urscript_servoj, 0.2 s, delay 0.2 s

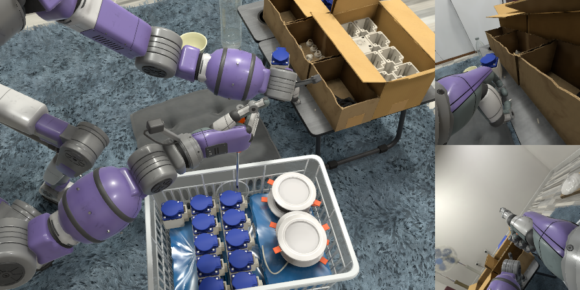R joints 68 0 -50 97 -151 19 -102, 545 253 578, -9 100 0, 100 9 0, 0, tips 66 95 79, 22 43 69, 5 43 69, -12 40 67. L joints 70 26 2 52 -19 -77 126, 565 562 281, 30 22 -93, 60 -80 0, 5, tips 17 -33 106, 18 -62 108, 6 -44 74, -10 -40 66. Torso joints 21. Camera 751 -225 1166, -29 50 -82, 89 44 -4
servoj([1.1797, 0.0057, -0.8753, 1.6915, -2.6387, 0.3385, -1.7752]) # right
rq_move(255) # right
set_thumb([0.066, 0.095, 0.079]) # right
set_index([0.022, 0.043, 0.069]) # right
set_middle([0.005, 0.043, 0.069]) # right
set_ring([-0.012, 0.040, 0.067]) # right
servoj([1.2290, 0.4611, 0.0296, 0.9128, -0.3367, -1.3421, 2.2014]) # left
rq_move(241) # left
set_thumb([0.017, -0.033, 0.106]) # left
set_index([0.018, -0.062, 0.108]) # left
set_middle([0.006, -0.044, 0.074]) # left
set_ring([-0.010, -0.040, 0.066]) # left
set_torso([0.021])

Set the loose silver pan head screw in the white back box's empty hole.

servoj([1.1801, 0.0057, -0.8752, 1.6925, -2.6392, 0.3404, -1.7753]) # right
set_thumb([0.064, 0.096, 0.079]) # right
set_index([0.023, 0.044, 0.066]) # right
set_middle([0.006, 0.045, 0.064]) # right
set_ring([-0.012, 0.041, 0.064]) # right
servoj([1.3249, 0.4345, 0.0416, 0.7764, -0.3834, -1.3906, 2.3147]) # left
set_thumb([0.017, -0.032, 0.106]) # left
